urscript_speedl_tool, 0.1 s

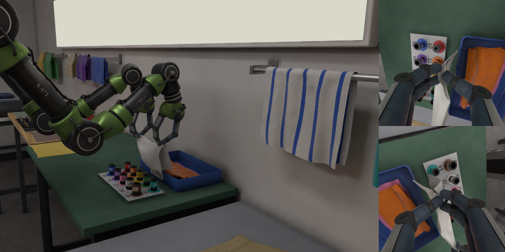R -98 311 1181, -35 93 -14, -86 -38 -33, 0, tips 0 -7 145, 12 5 147, -12 2 146. L -195 323 1338, -17 98 -11, 83 20 53, 0, tips 0 8 143, 12 -8 145, -12 -8 145. Base. Camera 487, 0 21 98, 100 0 0

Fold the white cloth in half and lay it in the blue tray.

speedl(in_tool([0.005, -0.002, -0.002, -0.06, 0.03, 0.04]), a=5) # right
rq_move(255) # right
set_thumb([0.000, 0.000, 0.000]) # right
set_index([0.000, 0.000, 0.000]) # right
set_middle([0.000, 0.000, 0.000]) # right
speedl(in_tool([0.000, 0.000, 0.000, 0.00, 0.00, 0.00]), a=5) # left
rq_move(255) # left
set_thumb([0.000, 0.000, 0.000]) # left
set_index([0.000, 0.000, 0.000]) # left
set_middle([0.000, 0.000, 0.000]) # left
set_base([0.000, 0.000, 0.00])
